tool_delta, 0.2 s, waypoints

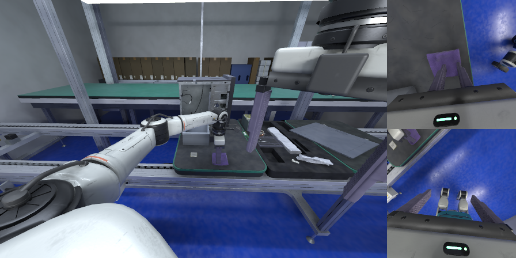R 166 153 164, 0 100 0, 68 0 -73, 128. L 136 485 546, 7 100 -1, -11 0 -99, 33. Camera 502, 0 48 88, 100 0 0

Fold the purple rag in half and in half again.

R500500500 L502486500500500500499
